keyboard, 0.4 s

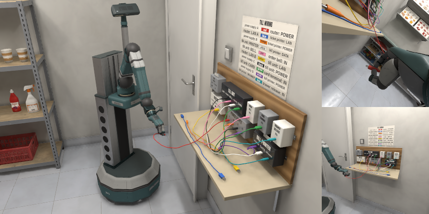R -22 839 1413, 18 95 -24, 36 -29 -89, 0, tips 18 35 106, 19 55 108, 6 45 63. Base. Camera 1664, -1 41 91, 100 3 0

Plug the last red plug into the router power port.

> d17 r77 w42 i11 e7 l8
